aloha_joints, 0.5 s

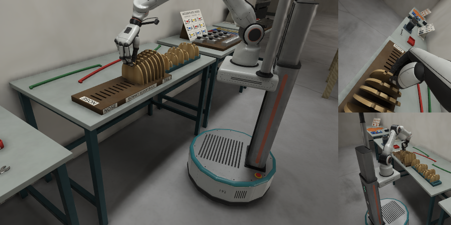R joints -23 36 82 -129 -55 119, 638 353 953, -3 -8 -100, 24 97 -8, 3, tips 21 54 176, 33 78 178, 9 78 177, -15 61 79, -31 60 72. Torso joints 537. Base. Camera 26 1444 1381, 28 -81 -51, -93 -36 6
[-0.393, 0.635, 1.439, -2.250, -0.960, 2.077, 0.02, 0.021, 0.054, 0.176, 0.033, 0.078, 0.178, 0.009, 0.078, 0.177, -0.015, 0.061, 0.079, -0.031, 0.060, 0.072, 0.537, 0.000, 0.000, 0.000]

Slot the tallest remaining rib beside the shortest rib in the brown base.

[-0.360, 0.644, 1.454, -2.173, -0.972, 2.003, 0.00, 0.023, 0.068, 0.172, 0.031, 0.070, 0.175, 0.008, 0.072, 0.175, -0.014, 0.061, 0.080, -0.031, 0.059, 0.072, 0.537, 0.000, 0.000, 0.000]
